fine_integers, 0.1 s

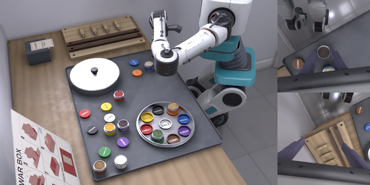R 514 -107 253, 0 0 -100, 0 100 0, 128. L 281 199 40, -14 -3 -99, -22 98 0, 45. Base. Camera 100 1378 983, 19 -69 -69, -97 -25 -1
51430,-10666,25273,-5,31411,9,12800,28095,19904,4044,3313,-29802,224,4475,0,0,0

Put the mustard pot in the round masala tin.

51426,-10671,25280,-4,31410,11,12800,28097,20248,6168,3315,-29818,224,3476,-9,1,-1
